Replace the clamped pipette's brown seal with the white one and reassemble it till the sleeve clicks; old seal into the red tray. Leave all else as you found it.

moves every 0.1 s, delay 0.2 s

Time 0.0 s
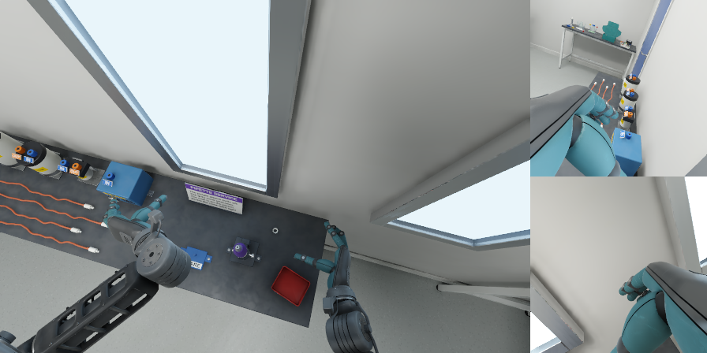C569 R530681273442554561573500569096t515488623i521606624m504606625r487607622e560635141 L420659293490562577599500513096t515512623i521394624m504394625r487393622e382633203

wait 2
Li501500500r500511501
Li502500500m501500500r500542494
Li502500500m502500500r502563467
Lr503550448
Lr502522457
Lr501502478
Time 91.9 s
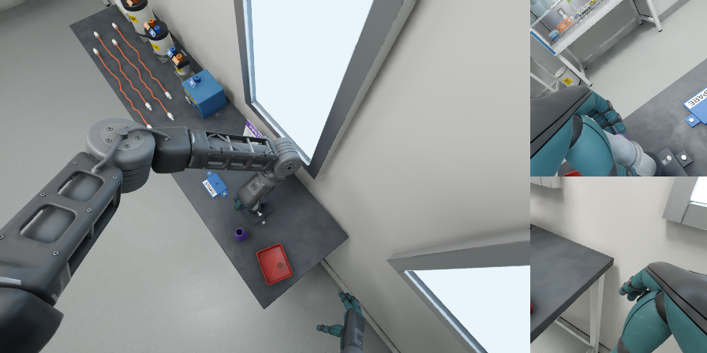C569 R547721228468591528565500576096t515488623i521606624m504606625r487607622e559620127 L484700309500600501567499574048t515485624i524422625m507421625r490460563e433607298

L501502501498438500500e457507493
L501502502498438500500
L500502503498439499500e450503487
L500501503498439499500
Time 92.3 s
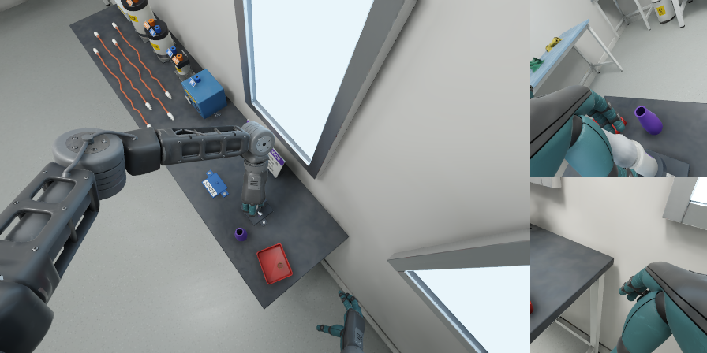C569 R547721228468591527565500576096t515488623i521606624m504606625r487607622e559620127 L485699308500600501484499599050t515486624i523421625m507421625r490460566e414609295

L499501503498441499500
L499500502498445499500e461494486
L498500502498455499500
L498500502498464498500
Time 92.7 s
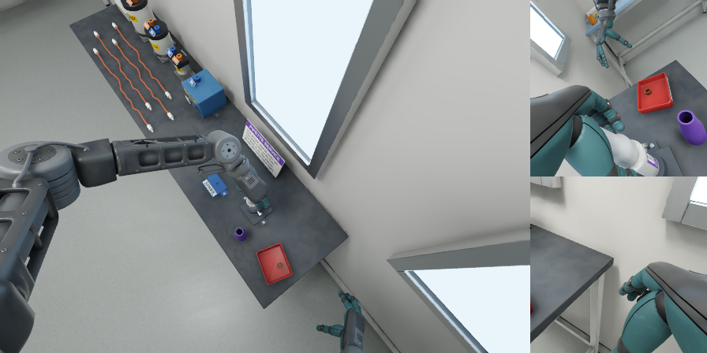C569 R547721228468591527565500576096t515488623i521606624m504606625r487607622e559620127 L485700308499600502420498560050t515486624i523421625m507421625r490460566e399609290

L498501501498468498500e483500489
L499500500498468498500e483512481
L499500500498468498500e483524472
L499500500499469499500e486529468
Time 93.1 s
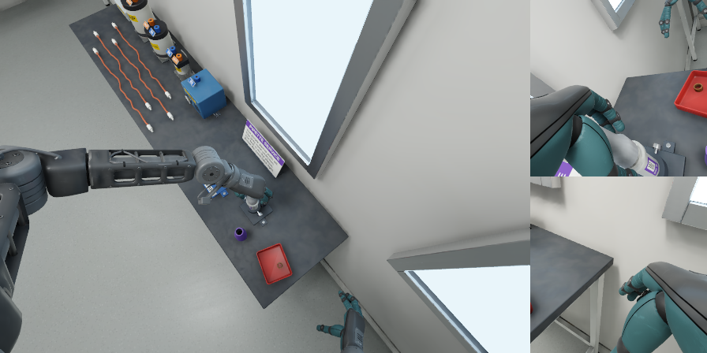C569 R547720228468591527565500576096t515488623i521606624m504606625r487607622e559620127 L485700308499600501400499500050t515486624i523421625m507421625r490460566e388608284

L498500501499469499500
L498500501499466499500
L498500502499459499500
L498500502500452499500
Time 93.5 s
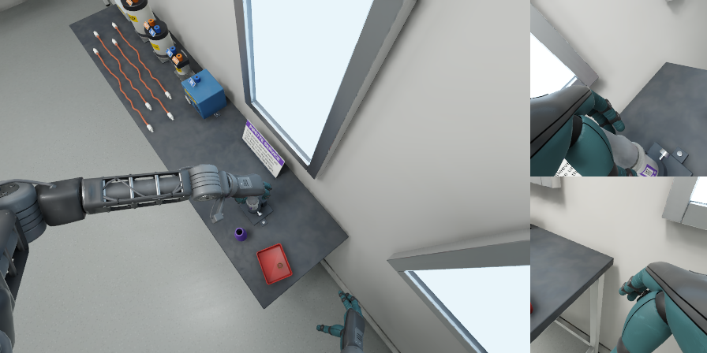C569 R547721228468591527565500576096t515488623i521606624m504606625r487607622e559620127 L485700308499600499410499456050t515486624i523421625m507421625r490460566e384620272

L497500502500446500500e521538468
L497500502499442500500t500497500i500503500m500503500
L497500502499439499500t500495500i500501500m500502500
L498500500499438499500t500497500i500502500m500502500e554534476
